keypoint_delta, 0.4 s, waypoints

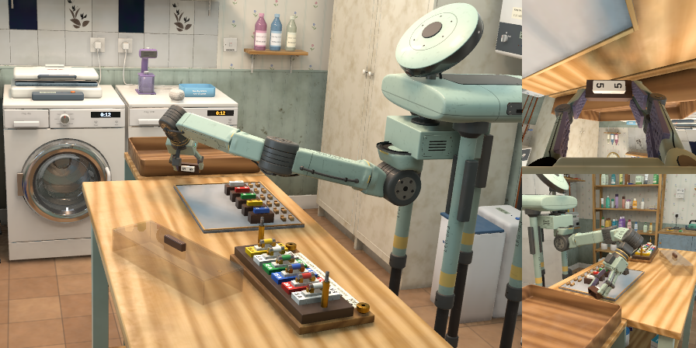R -194 642 2228, 13 73 67, -98 2 18, 67. Base. Camera 708, 2 28 96, 100 -6 0

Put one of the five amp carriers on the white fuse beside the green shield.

R553444429473554415488557396 B500500500
